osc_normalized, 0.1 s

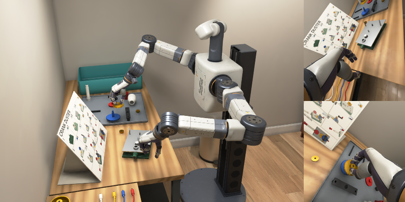R 581 -118 126, 5 0 -100, 100 -5 5, 12, tips 16 35 123, 24 62 125, 6 62 124, -10 42 56, -22 42 51. L 489 411 132, 0 0 -100, -64 77 0, 40, tips 15 -20 124, 23 -75 125, 6 -75 125, -10 -41 65, -22 -39 59. Base. Camera 677 1453 926, -16 -88 -45, -98 20 -2

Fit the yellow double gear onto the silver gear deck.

[-0.031, 0.142, 0.027, 0.006, -0.010, 0.015, 1.00, 0.000, 0.000, 0.000, 0.000, 0.000, 0.000, 0.000, 0.000, 0.000, 0.000, 0.000, 0.000, 0.000, 0.000, 0.000, 0.000, 0.000, 0.000, 0.000, 0.000, 0.000, 0.16, 0.000, 0.000, 0.000, 0.000, 0.000, 0.000, 0.000, 0.000, 0.000, 0.000, 0.000, 0.000, 0.000, 0.000, 0.000, 0.000, 0.000, 0.000]
